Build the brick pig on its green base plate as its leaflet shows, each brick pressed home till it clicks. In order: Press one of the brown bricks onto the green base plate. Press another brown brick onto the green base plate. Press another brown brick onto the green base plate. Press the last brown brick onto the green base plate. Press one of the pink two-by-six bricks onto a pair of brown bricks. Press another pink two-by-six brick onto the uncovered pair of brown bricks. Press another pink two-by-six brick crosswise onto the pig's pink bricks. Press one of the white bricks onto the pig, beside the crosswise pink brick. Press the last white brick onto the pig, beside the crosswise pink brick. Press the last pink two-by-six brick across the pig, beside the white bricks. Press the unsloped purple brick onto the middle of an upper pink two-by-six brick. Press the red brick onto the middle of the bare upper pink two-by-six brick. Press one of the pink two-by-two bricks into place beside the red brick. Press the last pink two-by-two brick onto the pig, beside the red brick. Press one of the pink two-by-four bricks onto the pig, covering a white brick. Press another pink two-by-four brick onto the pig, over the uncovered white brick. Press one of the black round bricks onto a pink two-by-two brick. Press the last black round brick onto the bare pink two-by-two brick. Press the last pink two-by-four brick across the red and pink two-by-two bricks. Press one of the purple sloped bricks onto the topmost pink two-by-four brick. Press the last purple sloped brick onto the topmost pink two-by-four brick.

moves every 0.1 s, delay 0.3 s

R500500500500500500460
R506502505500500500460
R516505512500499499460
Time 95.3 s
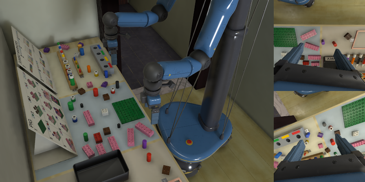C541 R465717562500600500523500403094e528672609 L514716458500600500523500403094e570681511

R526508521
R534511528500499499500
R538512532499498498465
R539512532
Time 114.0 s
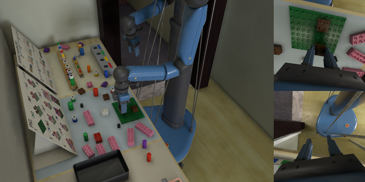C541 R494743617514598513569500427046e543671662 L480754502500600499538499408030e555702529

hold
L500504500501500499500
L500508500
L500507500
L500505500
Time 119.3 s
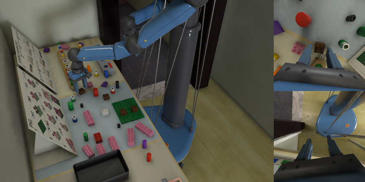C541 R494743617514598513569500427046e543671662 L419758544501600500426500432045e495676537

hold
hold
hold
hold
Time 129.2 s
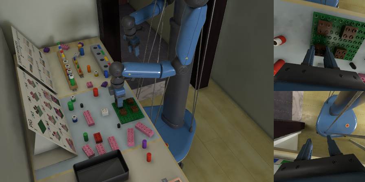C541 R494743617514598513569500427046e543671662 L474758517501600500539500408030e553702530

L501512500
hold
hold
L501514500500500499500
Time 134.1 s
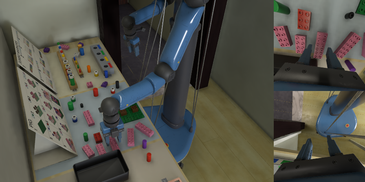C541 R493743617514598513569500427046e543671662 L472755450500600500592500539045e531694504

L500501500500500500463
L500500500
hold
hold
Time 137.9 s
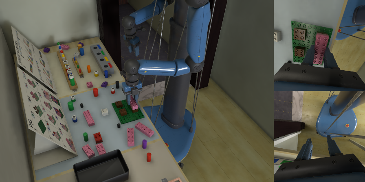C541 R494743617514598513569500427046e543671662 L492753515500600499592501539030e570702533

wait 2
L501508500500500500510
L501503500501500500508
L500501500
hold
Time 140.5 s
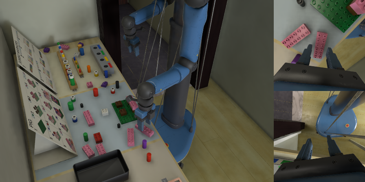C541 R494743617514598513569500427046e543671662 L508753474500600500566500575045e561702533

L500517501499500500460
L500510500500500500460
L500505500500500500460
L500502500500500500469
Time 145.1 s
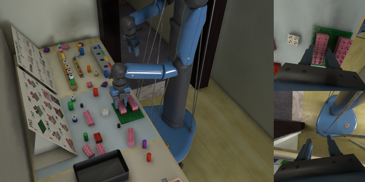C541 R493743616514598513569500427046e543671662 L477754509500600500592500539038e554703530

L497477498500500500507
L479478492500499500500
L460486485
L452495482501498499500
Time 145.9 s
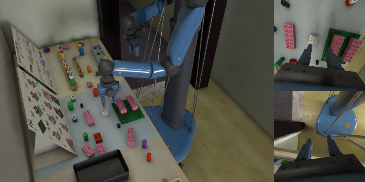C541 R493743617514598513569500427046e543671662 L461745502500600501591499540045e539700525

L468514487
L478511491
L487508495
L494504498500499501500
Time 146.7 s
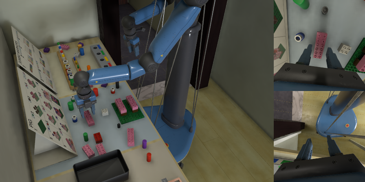C541 R493743617514598513569500427046e543671662 L437753492500600500590500544045e513688516

L500518500500500500460
L499510500500500500460
L500504500
L501501500500500500460
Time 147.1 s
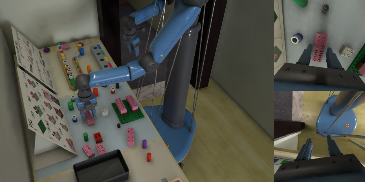C541 R494743617514598513569500427046e543671662 L437759492500600500590500544045e513688516

L501500500499500500469
hold
hold
hold
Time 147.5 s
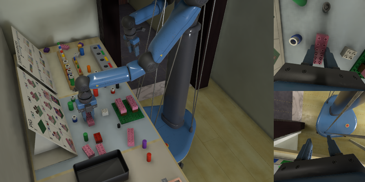C541 R493743617514598513569500427046e543671662 L437760492500600500590500544030e512688516

L500490500
L501481501500502500500
L505478504501508500500
L510480508501515500500
L513483509500518500500
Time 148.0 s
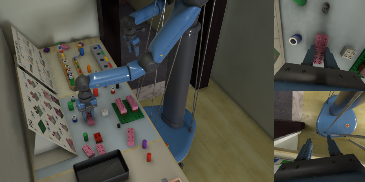C541 R493743616514598513569500427046e543671662 L437759492500600500590500544030e513688516

L514487510500519499500
L514490510500518499500
L515491510501518499500
L515491510501518500500
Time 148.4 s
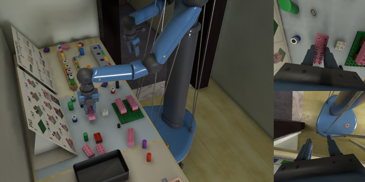C541 R493743617514598513569500427046e543671662 L441750495499600500597501526030e518691518

L516492510500518500500
L517492510500518500500
L517492510500519500500
L517493510500519500500
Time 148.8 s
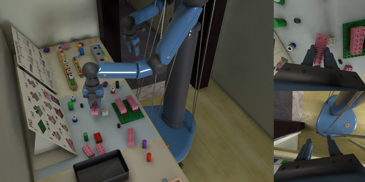C541 R493743617514598513569500427046e543671662 L447746500500600501600500498030e524695521

L517493510500518500500
L517493510500518500500
L518493511500518500500
L519494511500518500500
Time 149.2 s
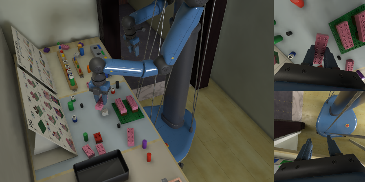C541 R494743617514598513569500427046e543671662 L455742504500600500595500470030e531698524

L519494511500518500500
L519496510500518500500
L520498510500518500500
L520500511500518500500
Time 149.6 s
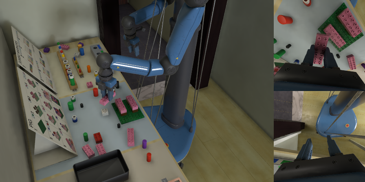C541 R493743617514598513569500427046e543671662 L462739509499600500583501445030e538700526

L521502511500518500500
L520506510500517500500
L519510509500515499500
L516512508500513499500
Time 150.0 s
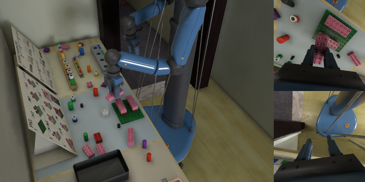C541 R493743617514598513569500427046e543671662 L471738514499600500565501424030e547702528

L512511506500510500500
L508509504500506500500
L505506502500504500500
hold
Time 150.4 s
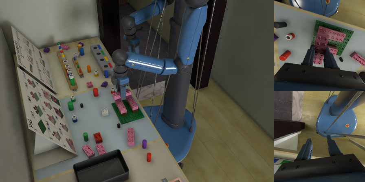C541 R494743617514598513569500427046e543671662 L479742518500600500545500411030e556702530

hold
hold
hold
L500504501
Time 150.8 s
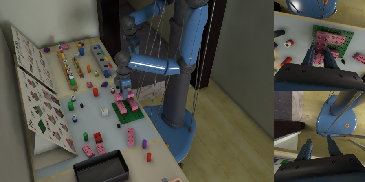C541 R494743617514598513569500427046e543671662 L482745519500600500538500408030e559702531

L500507501
L500507500500499500500
L500505500
L500505500
L499505500
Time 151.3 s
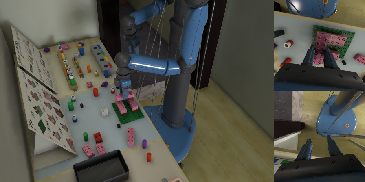C541 R493743617514598513569500427046e543671662 L481746520500600500539500408030e559702531

L500507500
L500510500
L500513500
L500514500
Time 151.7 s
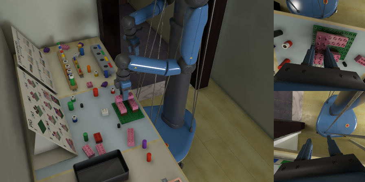C541 R494743617514598513569500427046e543671662 L482748520500600500540500408030e559702531

L500515500
hold
hold
L500508500501500500510
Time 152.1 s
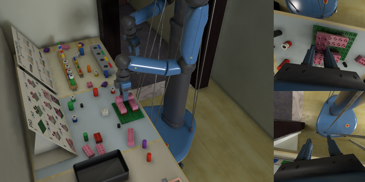C541 R494743617514598513569500427046e543671662 L481749520500600500540500408030e559702531

L500502500500500500508
L500501500
hold
hold
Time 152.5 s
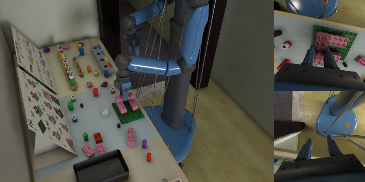C541 R494744617514598513569500427046e543671662 L481749520500600500540500408030e559702531

L501497500
L500487500
L496476498500501500507
L481476488500502500500
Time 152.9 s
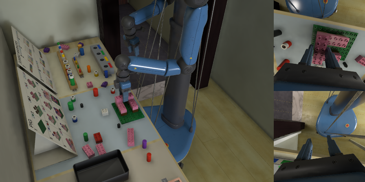C541 R493743616514598513569500427046e543671662 L481750520500600500540500408038e560703531

L467484478500504500500
L460498474500505500500
L461513475500505500500
L468523480500505500500
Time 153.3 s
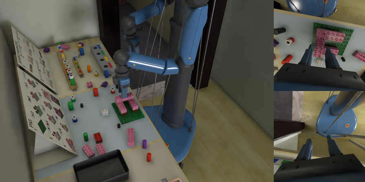C541 R494743617514598513569500427046e543671662 L478742517500600500538500408038e555702530

L477527485500504500500
L485524491500503500500
L491517494
L496509497
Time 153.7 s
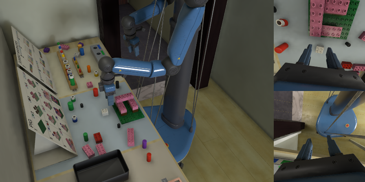C541 R493743616514598513569500427046e543671662 L462746507500600500531500405045e539700526

hold
L500500500500501500500
hold
hold
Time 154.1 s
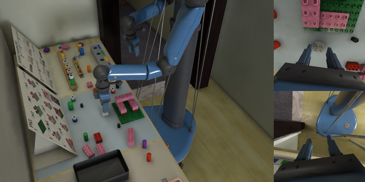C541 R493743617514598513569500427046e543671662 L458753503501600500528500404045e534699524

L500510500
L500519500499500501460
L500518500499500501460
L500511500500500500460
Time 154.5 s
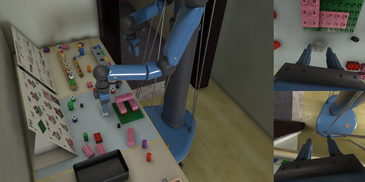C541 R494743617514598513569500427046e543671662 L458753503501600500528500404045e534699524

L500504500500500500500
L500500500500500500463
hold
L500500500
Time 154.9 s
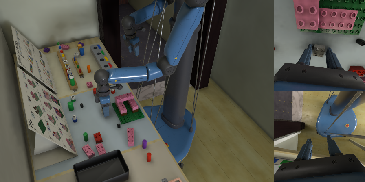C541 R493743617514598513569500427046e543671662 L457760503500600500528500404036e535699524

hold
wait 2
L500490500
L501481500500501500500
L503479497500508501500
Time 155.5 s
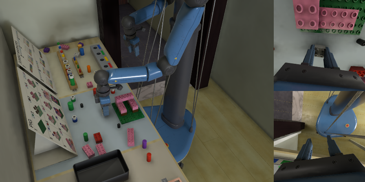C541 R494743617514598513569500427046e543671662 L457760503500600500528500404030e535699524

L507481495500515501500
L508483494500517500500
L509485494500518500500
L510486494500518500500
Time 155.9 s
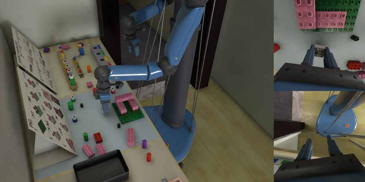C541 R493743617514598513569500427046e543671662 L458753503499600500519500402030e535699524

L510487495500518501500
L511487496499518501500
L513488497499518500500
L514490499500517500500
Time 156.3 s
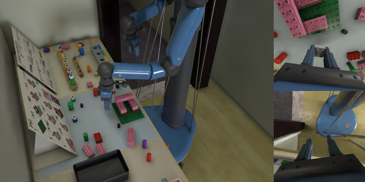C541 R493743616514598513569500427046e543671662 L463746500499600500492500400030e538700524

L515491501500517500500
L516492503499518500500
L517493504499518500500
L519495506500518499500
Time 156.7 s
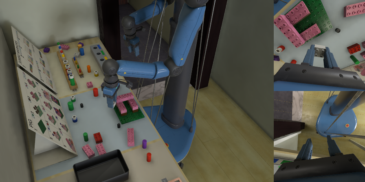C541 R494743617514598513569500427046e543671662 L468741499497600500466499406030e543701525

L520497507500518499500
L520498508500518500500
L520498510499518500500
L520500512499517499500
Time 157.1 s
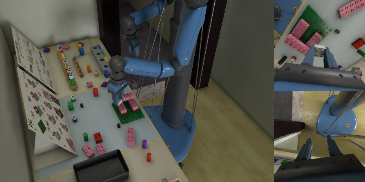C541 R494743617514598513569500427046e543671662 L476739502498600500441499419030e549702527

L519501513500517499500
L517503514500517499500
L515504514500515499500
L512505513501512499500
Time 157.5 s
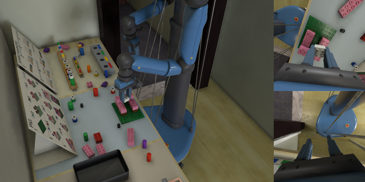C541 R494743617514598513569500427046e543671662 L485738507498600499422498438030e558702530

L509505511501509499500
L506504508500507500500
L503502505500504500500
hold
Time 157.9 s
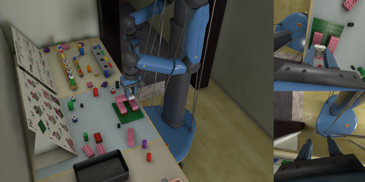C541 R494743617514598513569500427046e543671662 L491740512500600500410500456030e565702533

L500500501
hold
hold
L501502500
L501505500
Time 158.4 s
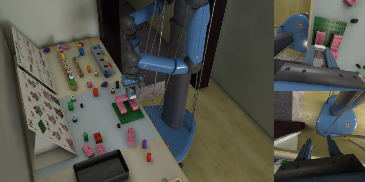C541 R493743617514598513569500427046e543671662 L492741514500600500408500461030e568702533

L501508500
L500510500
L500510500
L500509500
L500507501
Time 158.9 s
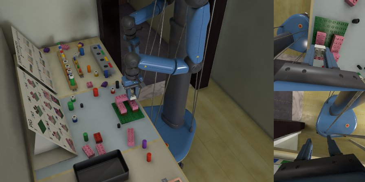C541 R494743617514598513569500427046e543671662 L493743515500600500408500460030e568702533

L500505501
L500505500
L500505500
L500506500
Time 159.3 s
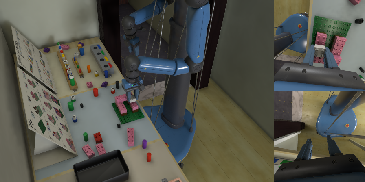C541 R493743617514598513569500427046e543671662 L492747515500600500408500460030e569702533

L500508500
L500510500
L500511500
L500512500500500500500
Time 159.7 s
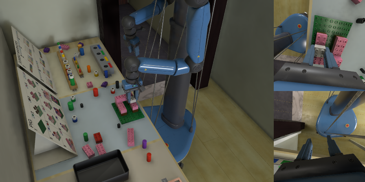C541 R494743617514598513569500427046e543671662 L492749515500600500408500460030e569702533

hold
hold
R489499496501503501492 L500507500500500500510
R478499493502506503500 L500502500500500500508
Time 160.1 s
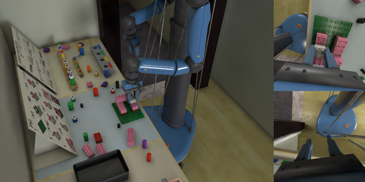C541 R494743617514598513569500427046e543671662 L492749515500600500408500461030e569702533

R465499489503508505500 L500501500
R455498488504510505500 L500499500
R451498491504511505500 L500488500
R450498493503511505500 L502476500500499500507
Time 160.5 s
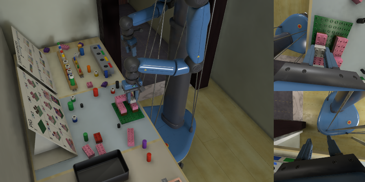C541 R488743615512598514564503423046e544674656 L492749515500600500408500460031e569702533

R450498496502511504500 L511477500500493500500
R451498499502510504500 L521483500500486500500
R451498501501510504500 L527489500500483499500
R451499504500511503500 L527493500500482499500
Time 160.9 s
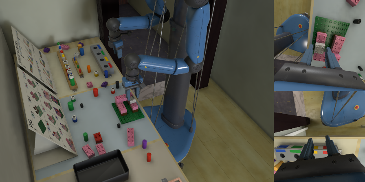C541 R466743610507598517550511414038e535689638 L493743515500600500409500459038e569702533

R452500509499511503500 L526497501500482499500
R453501513499511503500 L525499502500483498500
R454502517498511503500 L525501503500483498500
R455502520497510503500 L525502503501482498500
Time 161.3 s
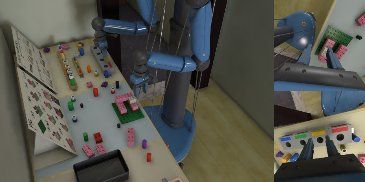C541 R444742611505598516535514407038e519698623 L505738515500600500423500437046e577701536

R457503523496510503500 L525503503501482498500
R458504524496510503500 L525503504500483498500
R459504525496510502500 L525504505500483498500
R460505526495510502500 L525504505500483498500
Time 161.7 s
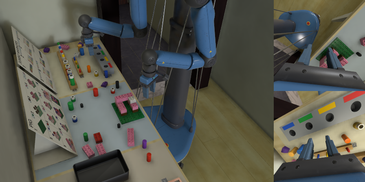C541 R424743618504599512519511402038e502702616 L516739516503600502442503418046e587698540

R463506524496509503500 L524503505500483497500
R469506521497508503500 L524503505500483497500
R477504515497506502500 L524503505500483498500
R485503510498504501500 L524503506500483498500
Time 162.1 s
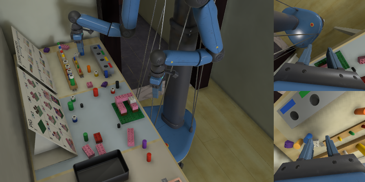C541 R405745629502600504503504400038e484702616 L527741519506600503466505406046e596693545

R493502505 L524503507500483497500
L524502507499483497500
L523501508499483497500
L523502508500483497500
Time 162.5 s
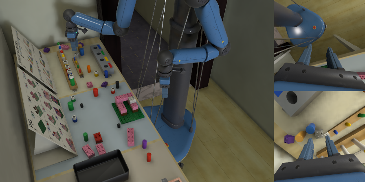C541 R396747635501600500495500400038e474700619 L537742521508600505492506400046e604688551

L523502509500483497500
L522501509499483496500
L522501509499483496500
L521501509499483497500
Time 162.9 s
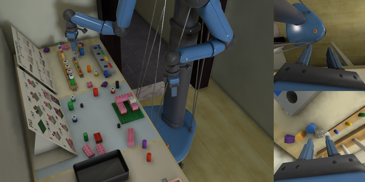C541 R396747635500600500495500400038e474700619 L547743525511599507518505402046e611682557

R500499500 L519500510500485497500
L516500509500487497500
L512500506499490498500
L508500504499494498500
